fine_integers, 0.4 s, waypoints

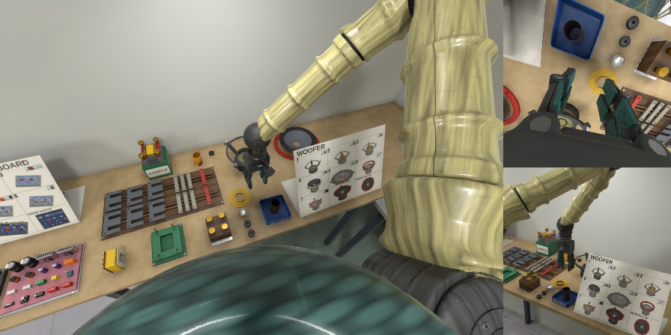R 570 -199 154, 0 0 -100, -3 100 0, 50. Base. Head -19 52. Camera 121 -25 845, 58 -20 -79, -33 -94 0
57047,-19919,15392,-483,31382,-13,4981,0,0,0,-3342,9076

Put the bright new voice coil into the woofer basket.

69191,-11310,16158,-477,31380,-2,4983,-5,0,-4,-3340,9075
